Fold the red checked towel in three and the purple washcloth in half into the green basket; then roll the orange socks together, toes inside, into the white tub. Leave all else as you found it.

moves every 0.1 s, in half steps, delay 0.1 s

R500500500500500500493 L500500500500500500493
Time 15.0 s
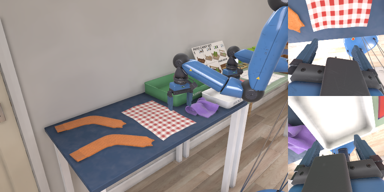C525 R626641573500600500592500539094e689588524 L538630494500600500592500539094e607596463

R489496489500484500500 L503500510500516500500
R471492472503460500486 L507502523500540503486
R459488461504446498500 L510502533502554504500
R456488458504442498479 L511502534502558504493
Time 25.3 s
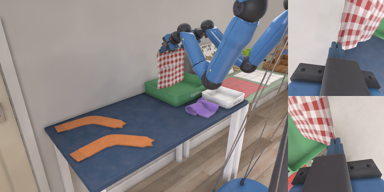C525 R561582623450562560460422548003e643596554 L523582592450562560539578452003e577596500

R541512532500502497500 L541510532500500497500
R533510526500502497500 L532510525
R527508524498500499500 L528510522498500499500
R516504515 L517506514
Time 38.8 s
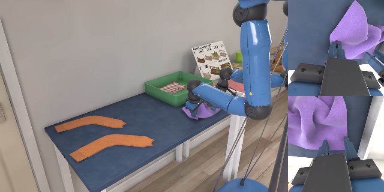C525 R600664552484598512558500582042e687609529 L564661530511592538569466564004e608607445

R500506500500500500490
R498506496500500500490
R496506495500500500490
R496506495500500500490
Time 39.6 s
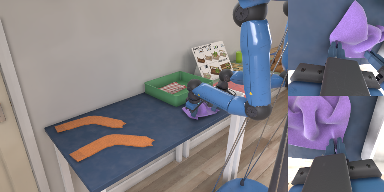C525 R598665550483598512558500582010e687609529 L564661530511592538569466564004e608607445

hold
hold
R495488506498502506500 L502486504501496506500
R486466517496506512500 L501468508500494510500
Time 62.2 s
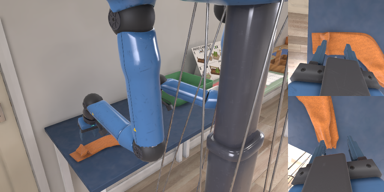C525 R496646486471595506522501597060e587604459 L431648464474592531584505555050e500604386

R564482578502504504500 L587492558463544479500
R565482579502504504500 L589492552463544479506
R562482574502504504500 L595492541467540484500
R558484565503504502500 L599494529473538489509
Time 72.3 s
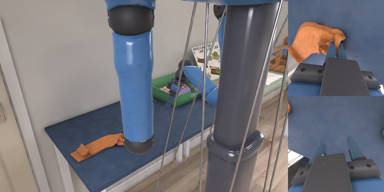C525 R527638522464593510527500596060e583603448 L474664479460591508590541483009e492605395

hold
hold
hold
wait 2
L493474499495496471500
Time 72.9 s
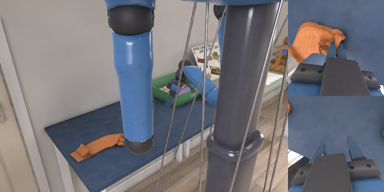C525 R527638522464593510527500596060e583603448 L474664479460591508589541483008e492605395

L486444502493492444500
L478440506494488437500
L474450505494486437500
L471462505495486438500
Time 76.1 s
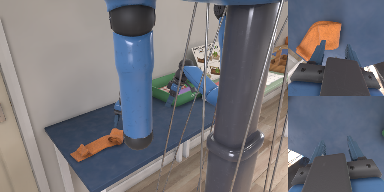C525 R527638522464593510527500596060e583603447 L467648481480598504596521480055e491605401

hold
L499508502503496510500
L495526504505488526500
L491542505505486532500
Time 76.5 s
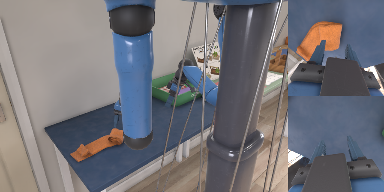C525 R527638522464593510527500596060e583603448 L466649481477597504595524482055e491605400

L487548507504490524500
L486544505501496511500
L488534503502498504500
L488524503502500501460
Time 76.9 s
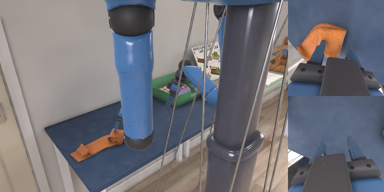C525 R527638522464593510527500596060e583603448 L464659482460591504591540489055e492605400

L487514500500500500460
L487508500500500500460
L489506501
L486508502500500500460
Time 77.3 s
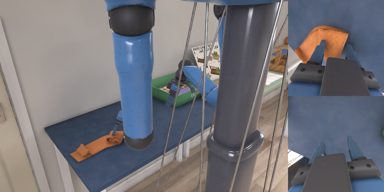C525 R527638522464593510527500596060e583603448 L461663483460591505591541490052e492605400

L486506502500500500490
L492506501500500500490
L497504498500500500493
L500502497500500500491
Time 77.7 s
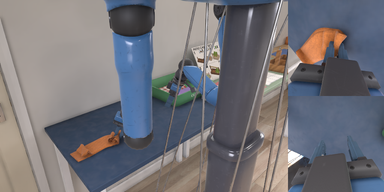C525 R527638522464593510527500596060e583603448 L459664483459591505591541490019e491605401

L498502499500500500490
L500502500500500500490
L500502500500500500491
L500500500498500499491
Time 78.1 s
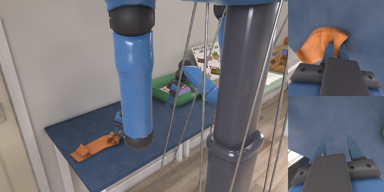C525 R527638522464593510527500596060e583603448 L459664483459591505591541490018e491605401

L500502500498500499491
L501504498500500500494
L501502498500500500494
L501504498500500497495
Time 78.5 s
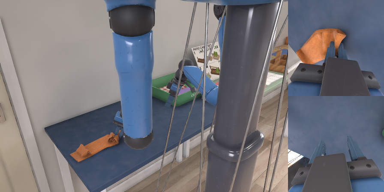C525 R527638522464593510527500596060e583603448 L459664483459591505590541490011e491605401

L501504498500500497495
L497488498498496486495
L492460494497488462500
L486444492499480446500
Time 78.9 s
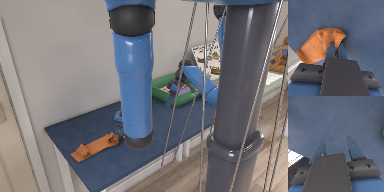C525 R527638522464593510527500596060e583603448 L458662483462593504592538491010e491605401

L481444492501476443500
L479454491503474444500
L479464491505472445500
L479474488507468449500
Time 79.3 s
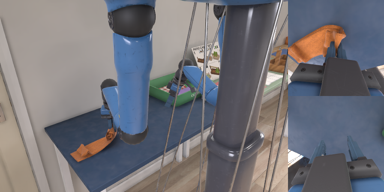C525 R527638522464593510527500596060e583603448 L455651481503600502600497507009e486604408

L476480489508466451500
L476490489512466451500
L473498489517462455500
L471508488518460458500
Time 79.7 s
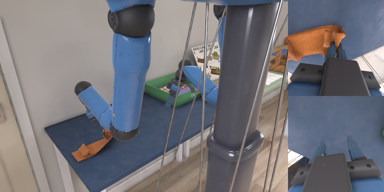C525 R527638522464593510527500596060e583603448 L450647478538591515586459529009e479603410

L474518488519460459500
L477538490517466468500
L480564490514474478500
L485560493509484489524
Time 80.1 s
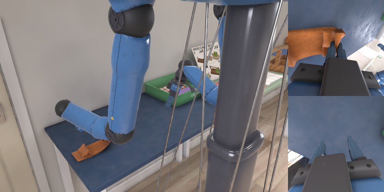C525 R526638522464593510527500596060e583603448 L444652476555573540559432543009e476603406

L492528497502492497500
L497502498
L500496497
L498496499
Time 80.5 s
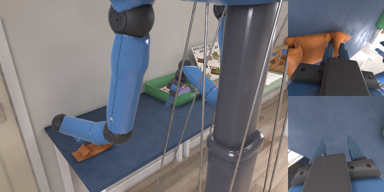C525 R526638522464593510527500596060e583603448 L441659475556568547552427544026e475603405

L498496499
L495488496496500505500
L490478490490500513500
L492468491480504525500
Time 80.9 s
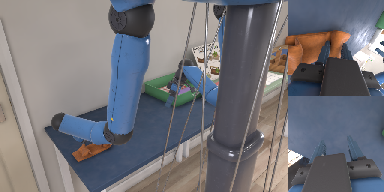C525 R526638522464593510527500596060e583603448 L441658474555570546553428545033e475603405

L497460498469508539500
L511462506463512550511
L528472519461516553500
L538484527464522553522
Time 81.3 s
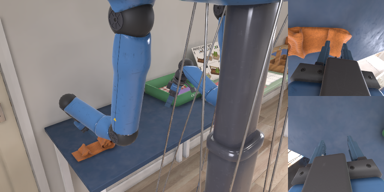C525 R526638522464593510527500596060e583603448 L440650474534590527572457554033e480604405

L537492524469530552500
L535498520473536550510
L535502517478540548500
L526502512483532538500
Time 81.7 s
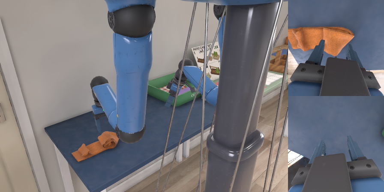C525 R527638522464593510527500596060e583603448 L449648479497600500591502541060e485604408

L511500506494516518500
L502500501
hold
hold
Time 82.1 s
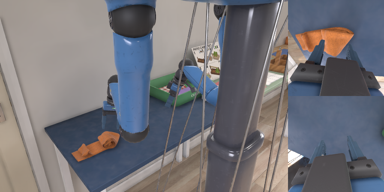C525 R527638522464593510527500596060e583603448 L452648481479598495594521526060e488604409

hold
L516518492495506516508
L527536485493512532500
L519544485494510528500
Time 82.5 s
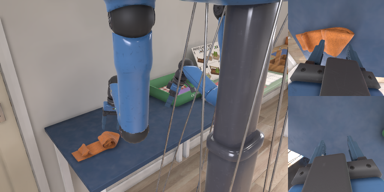C525 R526638522464593510527500596060e583603448 L453650480475597493593526524060e489604407

L506546489495506516500
L495540494
L490532497500500503460
L486520499502500501460
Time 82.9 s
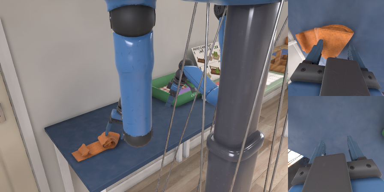C525 R527638522464593510527500596060e583603448 L455659478461592491590540518068e491604404

L485510496500500500460
L485506496
L482510496
L482510496500500500490
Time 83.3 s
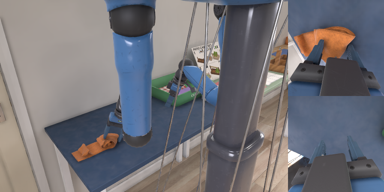C525 R527638522464593510527500596060e583603448 L452662477460591491590540518057e490604404

L482508496500500500490
L490504497500500500490
L498502499500500500490
L503506500500500500490
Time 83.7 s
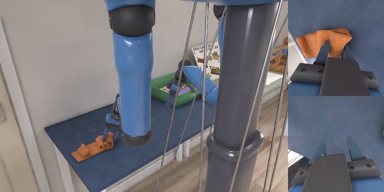C525 R526638522464593510526500596060e583603448 L449663476460591492590541519037e490604404

L502500501500500500490
L502500501500500500490
L500502500500500500490
L499502502501500498490
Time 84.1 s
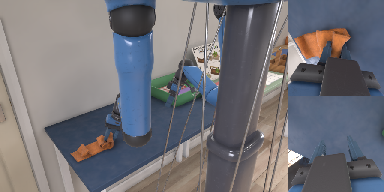C525 R527638522464593510527500596060e583603448 L449664476460591491589541519025e490604404

L500500500501500498491
L500500500500500500491
L500502500500500500494
L500502500500500500494
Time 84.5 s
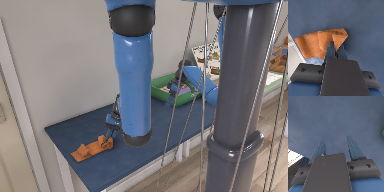C525 R527638522464593510527500596060e583603448 L449664476460591491589541519012e490604404

L500502500500500500495
L497486498503498487495
L491456493508494463495
L484440488514488450500
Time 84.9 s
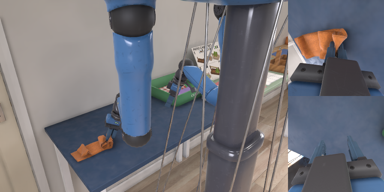C525 R527638522464593510527500596060e583603448 L449663476463593492591537519010e490604404

L481442485515486448500
L478452483515484448500
L476462482517480449500
L475472480518478451500
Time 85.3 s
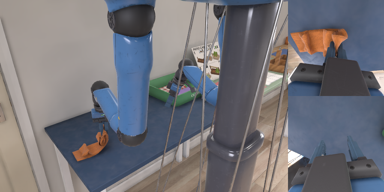C525 R526638522464593510527500596060e583603448 L445651473502600502595498531010e485604405

L473480479520478452500
L471488475521478453500
L470498474524476456500
L468508475525472458500
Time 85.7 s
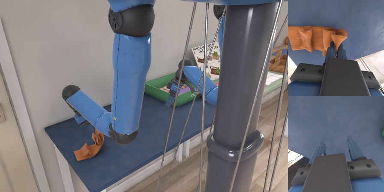C525 R527638522464593510527500596060e583603448 L439646468536591520581459542010e479603406

L470520477524472463500
L472538481521478470500
L478562483513484480500
L486556489509490489524
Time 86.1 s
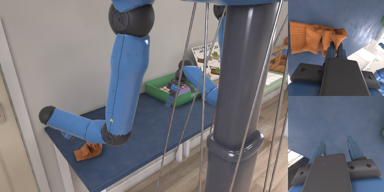C525 R527638522464593510527500596060e583603448 L432651463553572544556431546010e473602404

L494524495
L497502498
L500496497
L500496497
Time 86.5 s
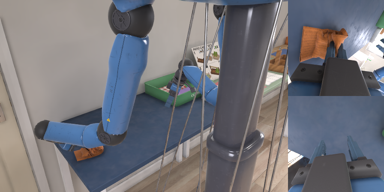C525 R526638522464593510527500596060e583603448 L430658462555568549551426545018e470602403

L500496497
L495490496495500504500
L491480493490500510500
L491472493481500521500
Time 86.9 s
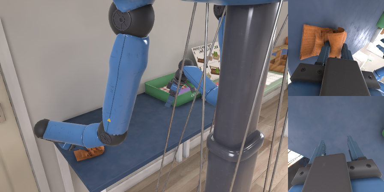C525 R526638522464593510527500596060e583603448 L429656461554569548552428546034e471602403

L495464494470500535500
L506464505462500542513
L521476519460500545500
L532488527459500546526
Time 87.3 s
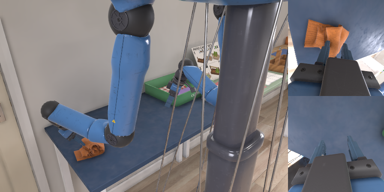C525 R526638522464593510527500596060e583603448 L429649460535588531566453559034e477603403

L537494534459500546500
L537498534460502545532
L538502532459502546500
L529502525469500537500
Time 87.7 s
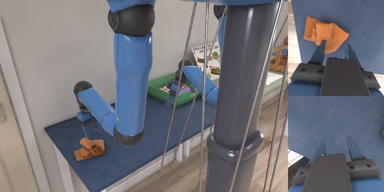C525 R527638522464593510527500596060e583603448 L436648467501600500575499566061e484604405

L513500513486500517500
hold
hold
hold
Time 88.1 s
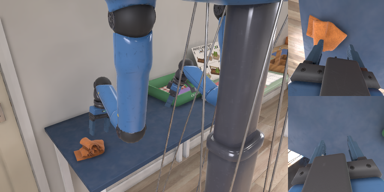C525 R527638522464593510527500596060e583603448 L440648470484598486573521565066e485604408

hold
L505510494495518506503
L508520486491538515500
L506522482490544520500
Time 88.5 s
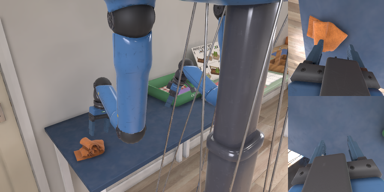C525 R526638522464593510527500596060e583603448 L440649470482597486576523561066e486604407

L504522485491542518500
L500530487493534515500
L494538488494524511500
L490538490496512505500
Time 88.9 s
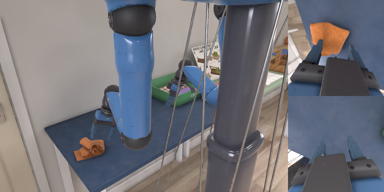C525 R527638522464593510527500596060e583603448 L441655466465593487587538533069e490605400

L489532494499504502460
L486522495500500500460
L485512496500500500460
L485508496
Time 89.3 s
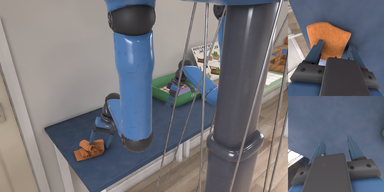C525 R526638522464593510527500596060e583603448 L439662465462592487587540527069e491605398

L482510494502500501460
L484508495502500501490
L486508495500500500490
L491506495500500500490
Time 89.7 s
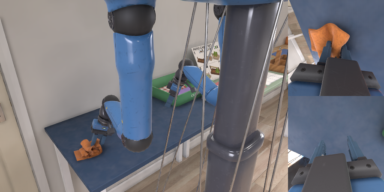C525 R527638522464593510527500596060e583603448 L435663464461591488587540527022e490605398

L497506498500498500490
L498504499500498500490
L498504499501500498490
L500504500500500497493
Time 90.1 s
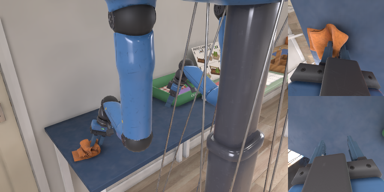C525 R527638522464593510527500596060e583603448 L434664463461591488587541528015e490605398

L501504498498500499493
L501504498500500500491
L500502500500500500491
L500502500501500498491
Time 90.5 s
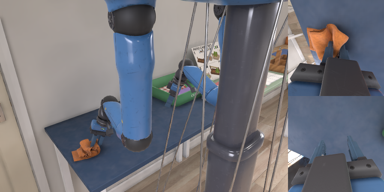C525 R527638522464593510527500596060e583603447 L434664463461591488587541528019e490605398

L500504500501500498495
L500504500500500500494
L500504500500500500494
L501504498500500497494
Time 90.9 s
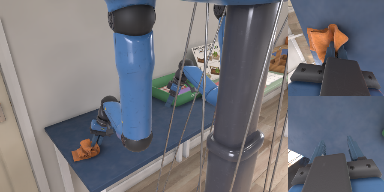C525 R527638522464593510527500596060e583603448 L434664463461591488587541528012e490605398

L501504498500500497495
L500504500500500500495
L500504500500500500495
hold
